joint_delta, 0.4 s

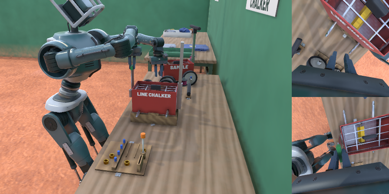R joints 102 -11 -82 90 -79 94 8, 296 152 1061, 0 2 -100, 100 8 0, 11. L joints 92 72 -91 111 -87 85 -21, 422 326 972, 5 -9 -100, -87 -50 0, 24. Torso joints 399. Base. Camera 734 -1207 1459, -23 89 -38, 97 25 0

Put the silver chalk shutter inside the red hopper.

R498502493489496503485489
